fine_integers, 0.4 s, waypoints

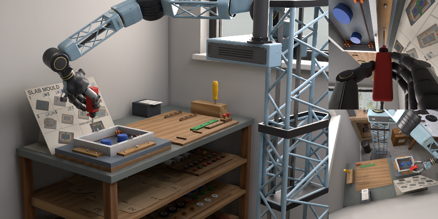R 660 442 1063, 14 -65 -75, 98 21 0, 36, tips 0 -30 175, 30 28 178, 0 29 178, -30 28 178. Base. Camera -1215 1608 1543, 75 -63 -23, -64 -76 -1
66018,44180,106336,15823,19472,-5970,3559,0,-3006,17493,3034,2811,17772,0,2883,17784,-3034,2766,17755,0,0,0

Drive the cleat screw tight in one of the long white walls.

65961,44140,105802,15844,19502,-5968,2056,0,-262,16358,3034,1230,17288,0,1188,17296,-3034,1191,17288,-1,0,2
